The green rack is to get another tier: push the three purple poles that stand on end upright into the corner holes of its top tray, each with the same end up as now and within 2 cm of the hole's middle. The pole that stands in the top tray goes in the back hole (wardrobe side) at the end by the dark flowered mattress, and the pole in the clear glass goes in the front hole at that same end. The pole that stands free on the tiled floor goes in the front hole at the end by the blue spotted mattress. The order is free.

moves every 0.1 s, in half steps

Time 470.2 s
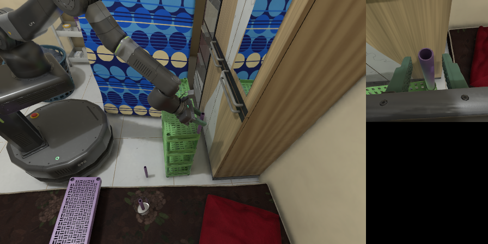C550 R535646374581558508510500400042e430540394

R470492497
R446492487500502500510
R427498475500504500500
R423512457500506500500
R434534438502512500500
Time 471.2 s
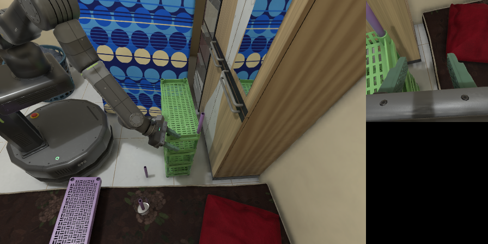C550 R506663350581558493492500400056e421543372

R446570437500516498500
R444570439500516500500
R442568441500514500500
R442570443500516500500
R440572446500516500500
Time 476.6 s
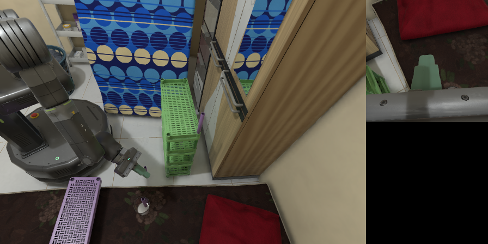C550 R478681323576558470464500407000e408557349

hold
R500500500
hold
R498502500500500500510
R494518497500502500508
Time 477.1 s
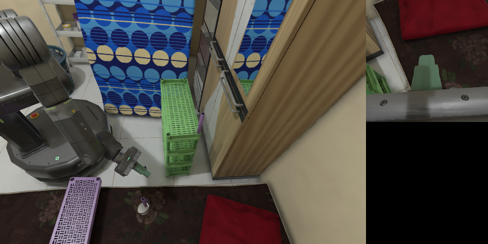C550 R478681323576558471464500407000e409556350

R487536493500502500520
R479562490500504500500
R473580487500504500536
R470592485500506500500
R470592485498506500516
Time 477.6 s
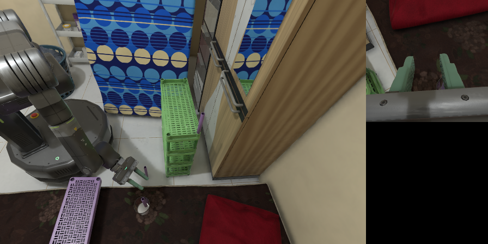C550 R472701320575558468460500408046e407573344

R468592485498506500500
R470582485500506500506
R477564488
R485544491500502500500
R494522497
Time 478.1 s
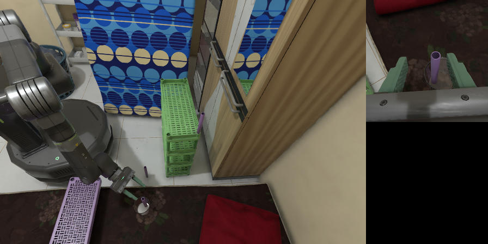C550 R466719316573558465457500410056e404592340

hold
hold
hold
hold
hold
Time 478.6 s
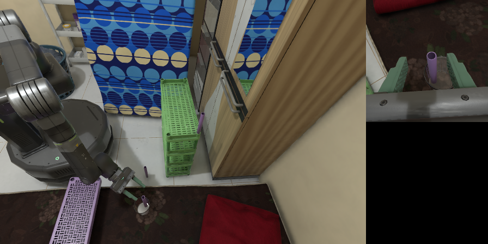C550 R466719316573558465457500410056e404593340

hold
hold
hold
hold
hold
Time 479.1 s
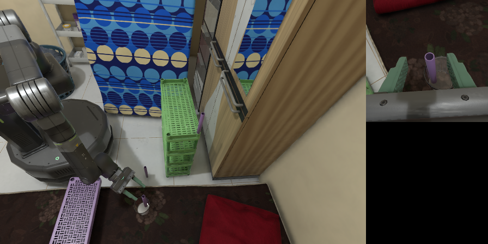C550 R466719316573558465457500410056e404593340

hold
hold
hold
hold
hold
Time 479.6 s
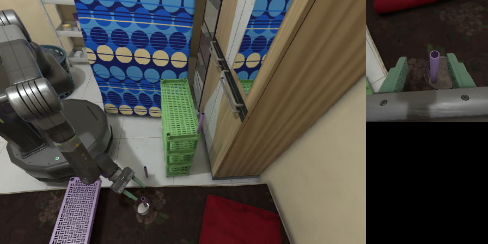C550 R466719316573558465457500410056e404593340

hold
hold
R505514493500500500496
R513532485500500500490
R520552478
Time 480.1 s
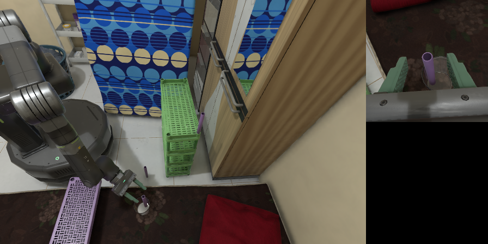C550 R468724314573558465457500410056e404596341

R524560476498500500482
R522554482
R517538488
R507520493
hold
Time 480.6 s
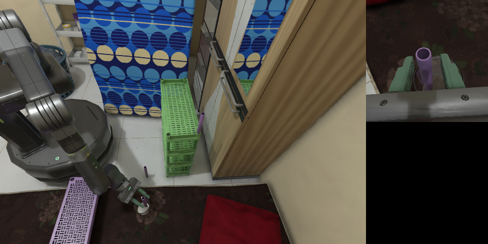C550 R472735310573558465457500410038e404610344

hold
R500496500500500498462
hold
hold
hold
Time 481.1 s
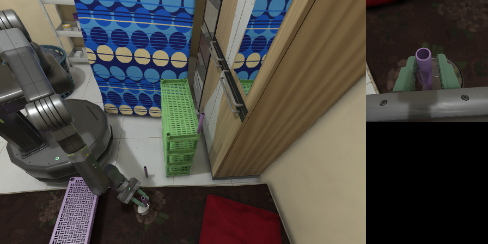C550 R472734310574558465457500410019e403610344

R500500502
hold
R500496502
R500478500
R500454500
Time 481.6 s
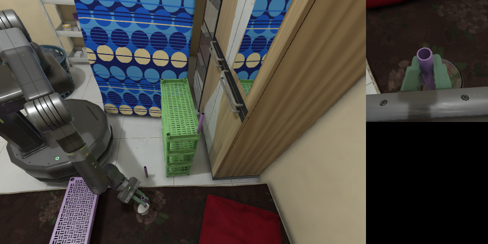C550 R472731310574557465457500410016e404609343

R500424500
R500402502
R502390504
R505388510
R512390523500496500500
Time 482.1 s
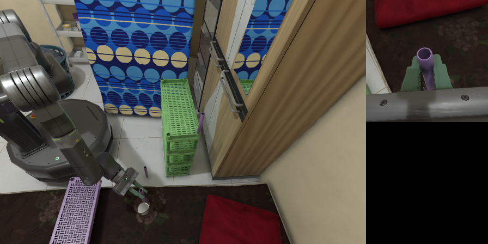C550 R473705312574558465457500410016e405583342

R519394534500492500500
R527402550500490500500
R532410561500488500500
R535414569500486500500
R537416571500484500500
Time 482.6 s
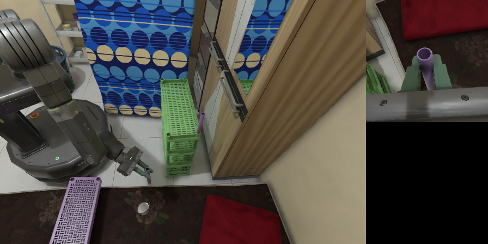C550 R481680326577558473467500406016e410558350

R537416571500484500500
R537416571500486500500
R535416573500486500500
R535418573500486500500
R533418573500484500500
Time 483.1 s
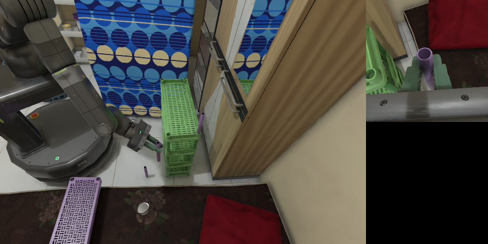C550 R491658345580558483480500402016e413537365

R533418575500484500500
R529418575500486500500
R528422578500486500500
R521436574500486500500
R515456567500486500500
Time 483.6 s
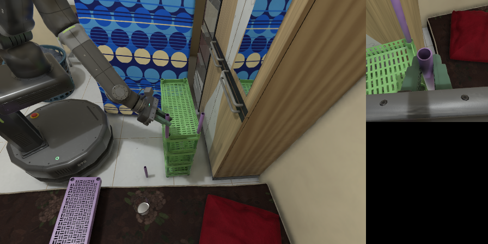C550 R499639365581558494493499400016e412521382

R506492542
R502520520
R501522506502498500500
hold
R498500500
